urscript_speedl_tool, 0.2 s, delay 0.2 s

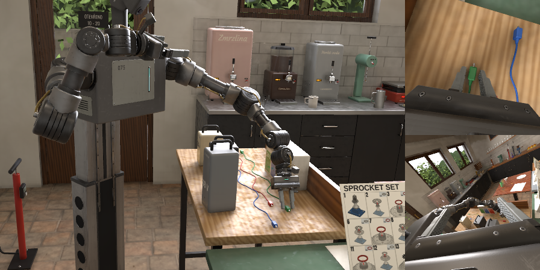R -90 94 1339, 68 7 73, 69 28 -67, 110. L 379 737 1586, 9 84 -53, -99 0 -16, 30. Base. Camera 757, 1 27 96, 100 -4 0

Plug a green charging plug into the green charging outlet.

speedl(in_tool([0.000, 0.000, 0.000, 0.00, 0.00, 0.00]), a=5) # right
rq_move(0) # right
speedl(in_tool([-0.005, -0.001, 0.008, 0.00, 0.00, 0.00]), a=5) # left
rq_move(186) # left
set_base([0.000, 0.000, 0.00])
